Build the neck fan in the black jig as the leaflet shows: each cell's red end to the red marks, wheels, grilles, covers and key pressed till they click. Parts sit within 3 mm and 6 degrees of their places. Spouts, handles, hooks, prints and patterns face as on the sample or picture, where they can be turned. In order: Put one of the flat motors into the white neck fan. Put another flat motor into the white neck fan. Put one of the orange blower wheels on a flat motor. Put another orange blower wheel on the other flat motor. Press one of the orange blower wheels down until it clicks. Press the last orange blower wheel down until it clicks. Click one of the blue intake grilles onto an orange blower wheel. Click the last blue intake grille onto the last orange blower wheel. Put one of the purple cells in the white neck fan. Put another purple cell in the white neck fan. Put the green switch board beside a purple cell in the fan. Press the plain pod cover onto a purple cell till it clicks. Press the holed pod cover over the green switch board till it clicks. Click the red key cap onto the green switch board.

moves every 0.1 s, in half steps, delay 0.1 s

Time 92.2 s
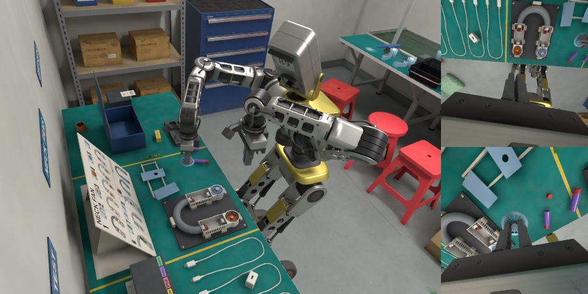C541 R487721478500600500498500600015e496655549 L537667422500600500472500596004e603619395

B498500515
B497500531
R501500498 B496500547
L503500497 B495500559
R501500498 B494500567
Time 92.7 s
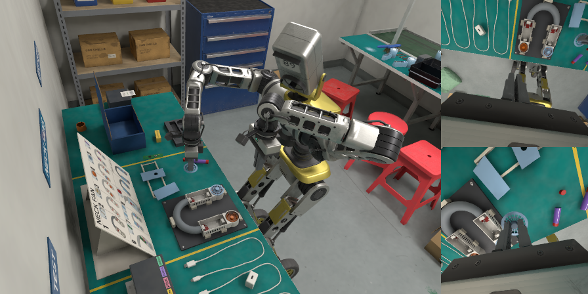C541 R492721467500600500487500599015e494655540 L547667417500600500462500592004e613619396

R501500498 B493499570
B493499569
B494500564
B495500554
B497500541
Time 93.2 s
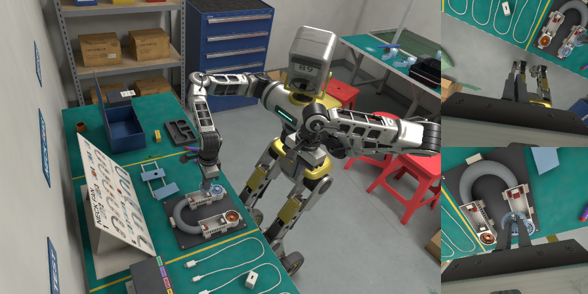C541 R508721443500600500463500593015e493655515 L575667409500600500440500580004e644619405

R499500502 L499500502 B498500525
hold
R497500503 L497500500
hold
hold
